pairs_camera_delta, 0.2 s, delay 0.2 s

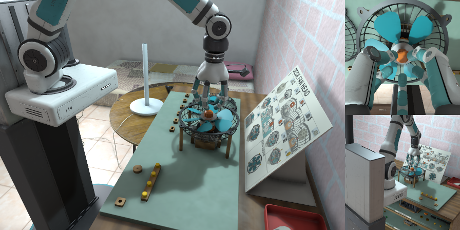R 128 -42 817, 0 85 52, -90 22 -37, 37, tips 0 -27 147, 25 -8 147, 16 22 146, -16 21 146, -25 -8 147. Base. Camera 567, 0 -85 -52

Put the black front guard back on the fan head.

position x=+0 y=+0 z=+0 grip=+52 thumb thumb_x=+0 thumb_y=-34 thumb_z=+5 index index_x=+47 index_y=-15 index_z=+2 middle middle_x=+20 middle_y=+27 middle_z=+5 ring ring_x=-20 ring_y=+28 ring_z=+5 little little_x=-42 little_y=-14 little_z=+3 | base forward=+0 left=+0 turn_left=+0.0
